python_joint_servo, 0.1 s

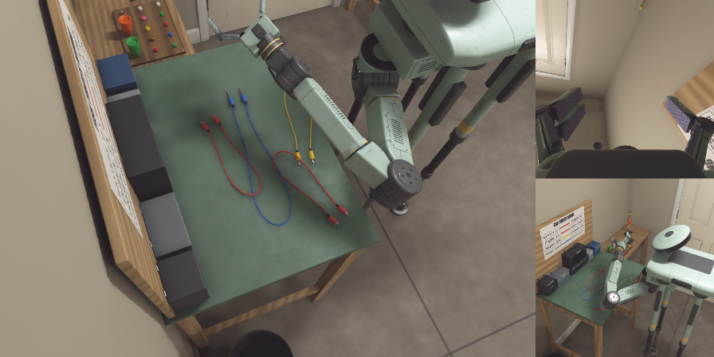R joints -73 95 66 143 24 -10 19, 589 -208 321, 39 -87 29, 87 24 -43, 120. Torso joints 560. Base. Camera 858 616 1105, -21 -39 -90, -93 37 6
arm.servo_j([-1.281, 1.654, 1.151, 2.501, 0.411, -0.171, 0.331])
arm.gripper.move(0.120)
torso.move(0.560)
base.move(0.000, 0.000, 0.000)

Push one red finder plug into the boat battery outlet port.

arm.servo_j([-1.343, 1.591, 1.158, 2.529, 0.129, -0.448, 0.188])
